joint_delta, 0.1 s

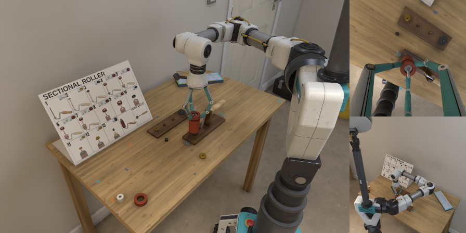R joints 94 52 -84 120 -89 95 5, 412 -146 907, 0 0 -100, -44 -90 0, 40, tips 0 -25 198, 23 14 199, -23 14 199. Torso joints 286. Base. Camera 240 731 1555, 23 -77 -59, -96 -29 1

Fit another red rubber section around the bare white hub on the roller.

R494500498500493495499485t500511497i484491495m516490495 B500500500
